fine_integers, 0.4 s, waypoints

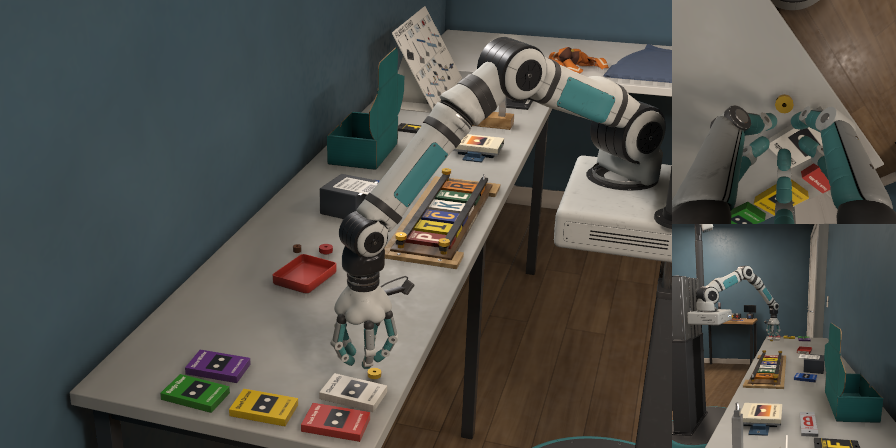R 471 473 61, 0 0 -100, 8 100 0, 38, tips 0 -27 147, 26 -8 146, 16 22 146, -16 22 146, -26 -8 147. Base. Camera -37 2014 1078, 31 -85 -42, -94 -34 -1
47106,47305,6054,1310,31366,-65,3781,0,-2691,14653,2553,-819,14628,1589,2169,14636,-1562,2193,14644,-2590,-776,14690,0,0,0

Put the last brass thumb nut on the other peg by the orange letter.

45422,45281,2156,1322,31365,-61,3215,0,-2292,14653,2253,-720,14628,1339,1869,14636,-1362,1892,14644,-2089,-676,14690,1,1,0
